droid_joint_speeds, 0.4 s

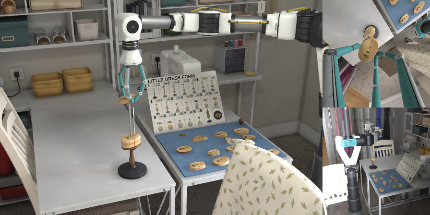R joints 89 40 -81 46 -96 95 73, 691 -360 1135, 0 0 -100, -38 92 0, 34, tips 0 -61 199, 4 2 200, -5 2 200. Torso joints 512. Base. Camera 1037 1018 1698, -29 -87 -39, -95 32 -1

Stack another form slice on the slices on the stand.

[-0.03, 0.18, 0.01, 0.10, -0.01, -0.06, -0.06, 0.80, 0.000, 0.003, 0.000, 0.000, 0.000, 0.000, 0.003, -0.001, -0.002, 0.000, 0.000, 0.000, 0.000]
